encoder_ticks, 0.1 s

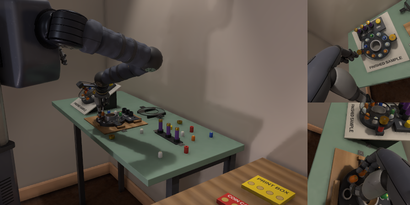R joints 70 24 -108 101 32 -44 59, 467 28 53, 0 0 -100, 71 71 0, 15, tips 15 26 124, 15 68 125, 6 43 73, -10 40 64, -22 40 58. L joints 40 81 -39 129 63 -65 38, 461 315 273, 1 0 -100, -99 17 -1, 96, tips 15 12 123, 21 -106 124, 4 -106 125, -13 -107 122, -28 -104 102. Torso joints 780. Base. Camera -576 -920 526, 82 49 -29, 52 -86 1
2840,2318,818,3192,2408,1550,2719,15,15,26,124,15,68,125,6,43,73,-10,40,64,-22,40,58,2503,2966,1603,3510,2765,1309,2485,96,15,12,123,21,-106,124,4,-106,125,-13,-107,122,-28,-104,102,780,0,0,2048

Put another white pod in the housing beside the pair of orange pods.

2880,2370,814,3262,2428,1533,2725,15,15,25,124,15,68,125,6,43,73,-10,40,66,-21,39,58,2504,2965,1603,3512,2763,1307,2487,96,15,12,123,21,-106,124,4,-106,125,-13,-107,122,-28,-104,102,781,0,0,2048
